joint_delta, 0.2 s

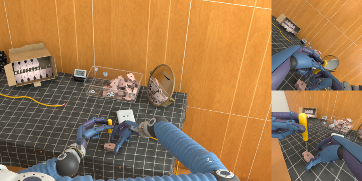R joints 80 66 -94 100 127 -33 -12, 676 -294 627, -31 56 -77, 88 47 -1, 37, tips 15 4 144, 15 78 142, 6 35 80, -9 31 70. L joints 31 3 -61 106 -54 -59 152, 657 -268 742, 67 -74 -1, -74 -67 -3, 13, tips 17 -27 145, 24 -55 142, 7 -54 142, -9 -29 61. Torso joints 217. Camera -521 -616 1936, 76 15 -64, 22 -97 3

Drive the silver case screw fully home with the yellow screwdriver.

R500500500500500500500499t500500500i500500500m500500501r500500500 L509517496506526522501487t501470497i497515494m498513493r500500500
